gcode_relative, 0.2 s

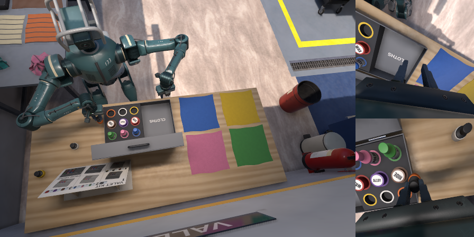R 334 -128 149, 17 -5 -98, -23 -97 1, 22. L 365 319 206, 2 -1 -100, 1 100 -1, 36. Base. Camera 829 85 1287, -25 22 -94, 41 91 10

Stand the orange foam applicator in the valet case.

T1 G91 G1 X-23.3 Y35.4 Z-4.3 A0.0 B0.1 C1.6 S17.5
